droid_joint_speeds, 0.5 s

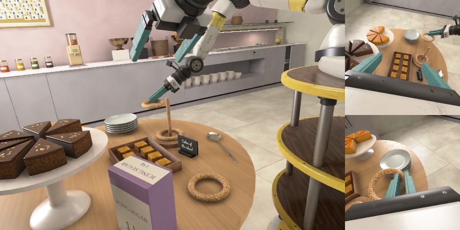R joints 23 64 13 90 130 25 5, 823 -188 774, 76 33 -57, 40 -92 0, 14. L joints 20 21 -10 122 81 41 36, 616 250 998, 63 -45 -63, -65 -75 -12, 110. Camera 442 743 1021, 28 -91 -32, -96 -27 -7

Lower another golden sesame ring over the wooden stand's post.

[-0.04, -0.42, 0.13, 0.43, -0.07, -0.07, 0.03, 0.91, 0.00, 0.00, 0.00, 0.00, 0.00, 0.00, 0.00, 0.00]
